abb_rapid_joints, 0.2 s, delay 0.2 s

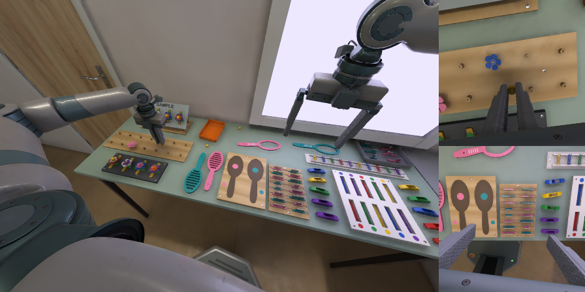R joints 116 31 -96 112 -66 89 -101, 511 -108 296, 0 0 -100, 0 -100 0, 128. L joints 72 77 -78 109 84 -85 40, 503 499 57, 1 0 -100, 14 -99 0, 14. Torso joints 676. Base. Camera 129 31 592, 63 25 -74, 36 -93 0
T_ROB_R: MoveAbsJ [116.4,31.4,-96.2,112.1,-66.4,88.9,-100.7], vmax, fine, tool0;
T_ROB_R: g_MoveTo 128.0;
T_ROB_L: MoveAbsJ [71.5,76.6,-78.1,109.0,83.7,-85.1,40.3], vmax, fine, tool0;
T_ROB_L: g_MoveTo 13.6;
Set_torso [675.5];
Set_base [0.0,0.0,0.0];

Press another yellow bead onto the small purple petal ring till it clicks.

T_ROB_R: MoveAbsJ [116.3,31.4,-96.2,112.0,-66.4,88.9,-100.7], vmax, fine, tool0;
T_ROB_L: MoveAbsJ [67.6,91.4,-78.3,115.2,85.7,-79.8,32.3], vmax, fine, tool0;
T_ROB_L: g_MoveTo 0.0;
Set_base [0.0,0.2,0.0];
